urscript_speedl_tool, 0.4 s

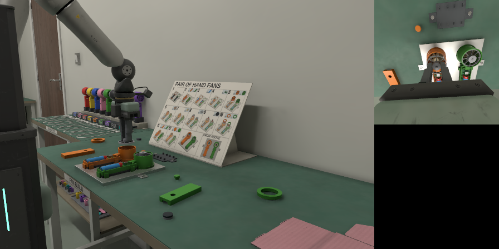R -208 217 977, 0 100 0, 65 0 -76, 21. Base. Camera 304, 0 18 98, 100 1 0

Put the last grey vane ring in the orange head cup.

speedl(in_tool([0.002, 0.000, 0.013, 0.00, 0.00, 0.00]), a=5)
rq_move(255)
set_base([0.000, 0.000, 0.000])
